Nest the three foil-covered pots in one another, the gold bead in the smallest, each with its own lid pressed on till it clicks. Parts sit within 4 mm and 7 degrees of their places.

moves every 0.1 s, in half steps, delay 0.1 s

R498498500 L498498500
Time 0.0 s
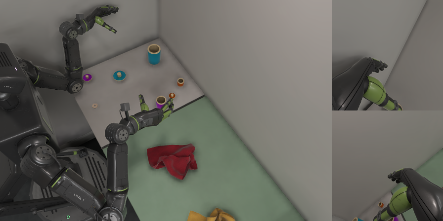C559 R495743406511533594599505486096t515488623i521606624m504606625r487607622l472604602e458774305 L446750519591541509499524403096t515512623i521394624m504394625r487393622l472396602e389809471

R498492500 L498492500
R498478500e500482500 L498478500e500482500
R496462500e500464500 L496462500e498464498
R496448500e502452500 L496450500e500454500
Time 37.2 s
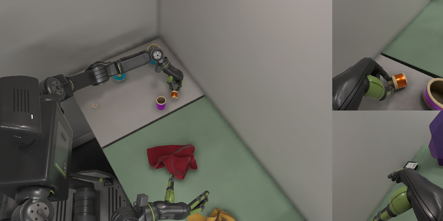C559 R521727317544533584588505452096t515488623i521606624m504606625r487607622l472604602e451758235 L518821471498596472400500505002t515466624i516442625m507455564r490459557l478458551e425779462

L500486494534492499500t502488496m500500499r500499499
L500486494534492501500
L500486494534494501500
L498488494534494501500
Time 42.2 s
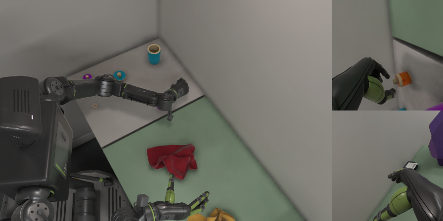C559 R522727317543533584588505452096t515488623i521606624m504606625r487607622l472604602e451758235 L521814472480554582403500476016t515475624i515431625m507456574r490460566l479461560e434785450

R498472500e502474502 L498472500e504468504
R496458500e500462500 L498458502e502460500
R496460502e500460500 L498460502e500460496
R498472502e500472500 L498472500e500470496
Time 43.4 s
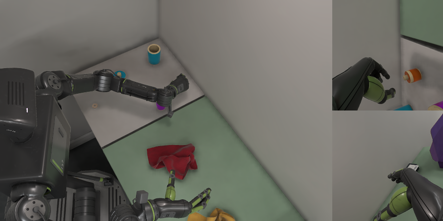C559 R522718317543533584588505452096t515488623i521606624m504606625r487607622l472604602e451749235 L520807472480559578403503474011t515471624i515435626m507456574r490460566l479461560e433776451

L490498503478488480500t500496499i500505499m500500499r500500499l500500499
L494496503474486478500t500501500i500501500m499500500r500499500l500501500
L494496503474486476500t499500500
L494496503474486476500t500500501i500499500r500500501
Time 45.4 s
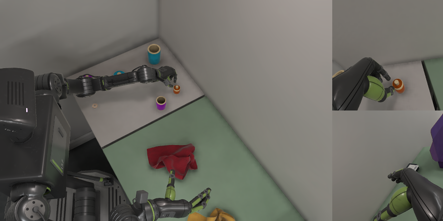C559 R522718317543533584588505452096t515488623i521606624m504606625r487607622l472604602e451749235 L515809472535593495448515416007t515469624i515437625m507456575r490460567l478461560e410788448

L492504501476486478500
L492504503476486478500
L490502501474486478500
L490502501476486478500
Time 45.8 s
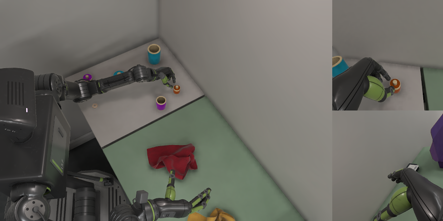C559 R522718317543533584588505452096t515488623i521606624m504606625r487607622l472604602e451749235 L514810472554582481460505408007t515469624i515437625m507456575r490460567l478461560e406792444

L492504501478488478500
L496502502485492485500
hold
hold
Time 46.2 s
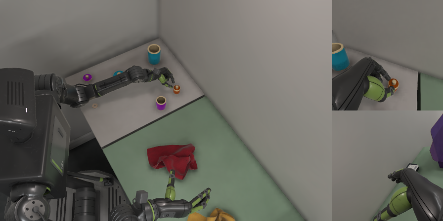C559 R522718317543533584588505452096t515488623i521606624m504606625r487607622l472604602e451749235 L514810472562575477465500406007t515469624i515437625m507456575r490460567l478461560e403794440

L516500501
L530504504
L528514504
L516520503
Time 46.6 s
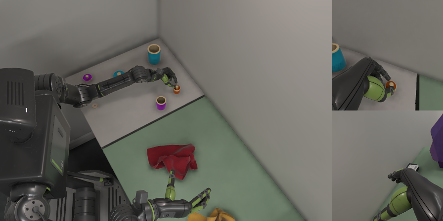C559 R522718317544533584588505452096t515488623i521606624m504606625r487607622l472604602e451749235 L518812473561575477465500406007t515469624i515437625m507456575r490460567l478461560e408793440

L504518500
L498516500
L496514500
L498510502
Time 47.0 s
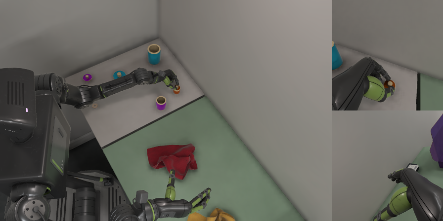C559 R521718317543533584588505452096t515488623i521606624m504606625r487607622l472604602e451749235 L519816473561575477465500406007t515469624i515437625m507456575r490460567l478461560e408794439

hold
hold
hold
hold
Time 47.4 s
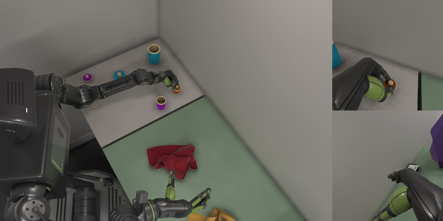C559 R522718317543533584588505452096t515488623i521606624m504606625r487607622l472604602e451749235 L519817474561575477465500406007t515469624i516437625m507456575r490460567l478461560e408794439

hold
hold
Lt500496500i500503500
hold
Lt500501500i500504500
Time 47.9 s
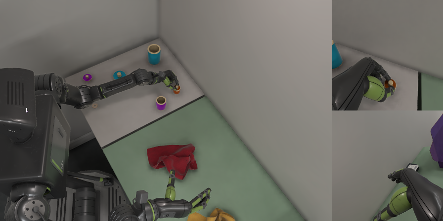C559 R522718317543533584588505452096t515488623i521606624m504606625r487607622l472604602e451749235 L519817474561575477465500406006t515468625i515438625m507456575r490460567l478461560e408794439

L498498500t500497499i500502499
Lt501492498i501506498m500500498r500500498l501500498
Lt501486496i502511496m500500497r500500497
Lt501489497i501509498m500500497r500500497l501500497
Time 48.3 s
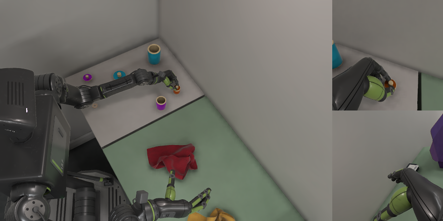C559 R522718317543533584588505452096t515488623i521606624m504606625r487607622l472604602e451749235 L519817473561575477465500406005t515468624i516440625m507456573r490460565l479461559e408794439

Lt501493498i501505499m500500497r500500497
Lt501493498m500500497r500500497l500500498
Lm500500497r500500497l500500498
Lm500500497r500500497l500500498
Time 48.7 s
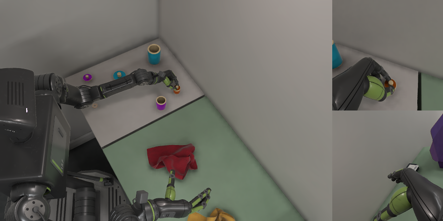C559 R522718317543533584588505452096t515488623i521606624m504606625r487607622l472604602e451749235 L519817473561575477465500406005t515468624i516440625m507456569r490460562l479460556e408794439

hold
L496492498m500500497r500499498l500499498
L492480495
L489466491500498500500
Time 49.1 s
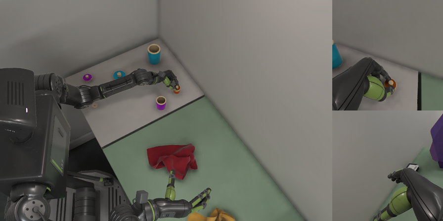C559 R522718317543533584588505452096t515488623i521606624m504606625r487607622l472604602e451749235 L519816473561575477465500406004t514467624i516440625m507456566r490460559l479460553e408794439

L483452487500492500500r499498499e496502500
L478440480500486500500
L472426476500482500500
L463428467500478500500t502491498i500506498
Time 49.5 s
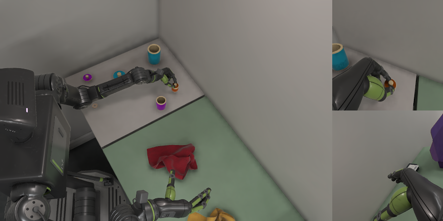C559 R522718317544533584588505452096t515488623i521606624m504606625r487607622l472604602e451749235 L515805470563576482472500404004t514467624i516440625m507456565r490458558l478459553e407795437

L449444458500478500500t502490497i500508497m500499499r500500499l500499499
L444470453500478500500t502488497i501509497m500499498
L446494453500480500500t502487496i502510497r500499498l500499499e471518458
L453512460500486502500t502485495i502511496l500500499e467514461
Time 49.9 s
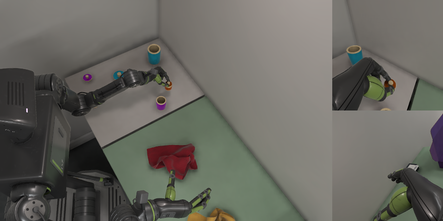C559 R522718317543533584588505452096t515488623i521606624m504606625r487607622l472604602e451749235 L505795462565575493489500401005t514467625i516440625m507455564r490458557l478458552e404799428

L462516471500490502500i502512496e473510466
L476510480498492500500t502487496i501510497e482508476
L489504491t503492498i500505499m500500499
Lt503493498i500504499m499500500
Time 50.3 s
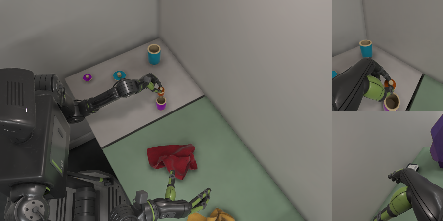C559 R522718317544533584588505452096t515488623i521606624m504606625r487607622l472604602e451749235 L498798456565576497496500400004t513467624i516441625m507455563r490457556l478458551e399801422

Lm500500501r500501501l501500501
hold
Li501505498m500501502r500500501
hold
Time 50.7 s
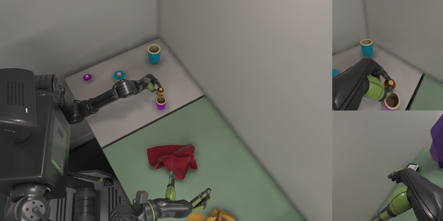C559 R522718317543533584588505452096t515488623i521606624m504606625r487607622l472604602e451749235 L498798456565576497496500400005t514467624i516440625m507455564r490458557l478459552e399801423

hold
L498500502
hold
hold
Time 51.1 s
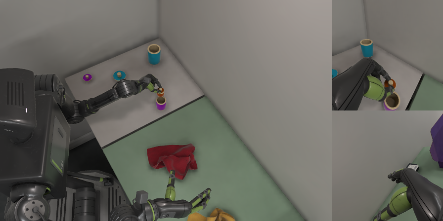C559 R522718317543533584588505452096t515488623i521606624m504606625r487607622l472604602e451749235 L498798456565576497496500400004t514467624i516440625m507456565r490457557l478459552e399801423

L498498500
hold
hold
hold
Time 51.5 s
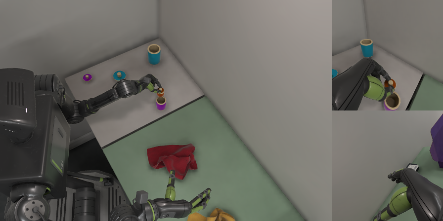C559 R522718317543533584588505452096t515488623i521606624m504606625r487607622l472604602e451749235 L498799456565576497496500400004t514467624i516440625m507456565r490457557l478459552e399801423

hold
hold
hold
hold
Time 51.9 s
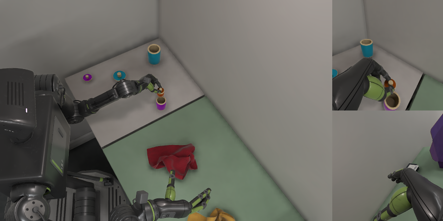C559 R522718317543533584588505452096t515488623i521606624m504606625r487607622l472604602e451749235 L498798456565576497496500400004t514467624i516440625m507456565r490457557l478459552e399801423

hold
hold
hold
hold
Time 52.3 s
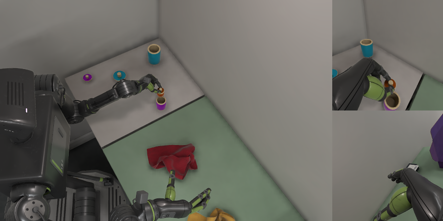C559 R522718317543533584588505452096t515488623i521606624m504606625r487607622l472604602e451749235 L498798456565576497496500400004t514467624i516440625m507456565r490457557l478459552e399801422

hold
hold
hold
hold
